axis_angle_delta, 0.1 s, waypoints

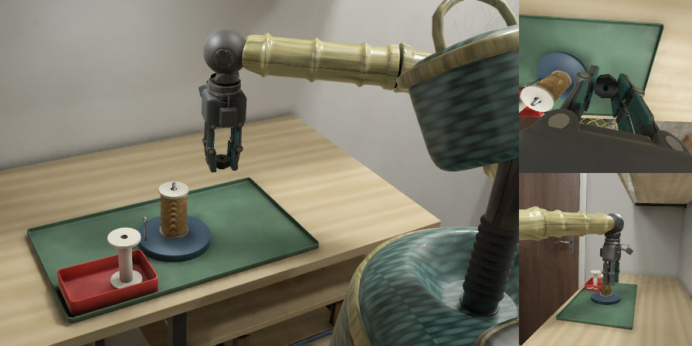R 751 117 147, 0 0 -100, -1 -100 0, 32. Camera -429 436 805, 82 -28 -49, -29 -95 6

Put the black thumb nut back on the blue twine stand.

position: -0.5 0.9 1.3; rotation: -0.03 0.00 1.00 9.9; gripper: 2.2
